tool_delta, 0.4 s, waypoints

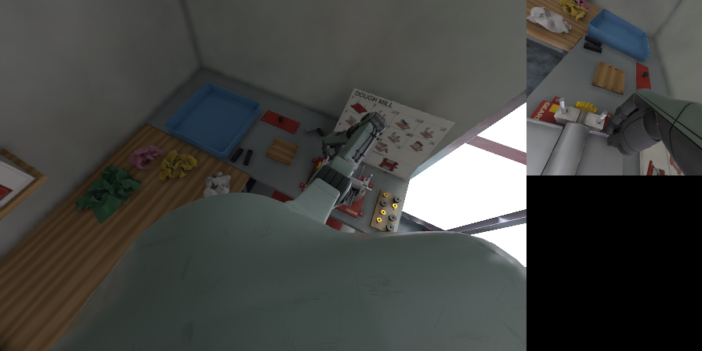R 317 811 504, 11 96 -24, -69 25 68, 0, tips 17 47 148, 31 60 149, 9 66 150, -13 52 68. Base. Camera 1699, 0 89 45, 100 0 0

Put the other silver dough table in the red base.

R500498506500500500500t513542478i496484493m497479489r500500500
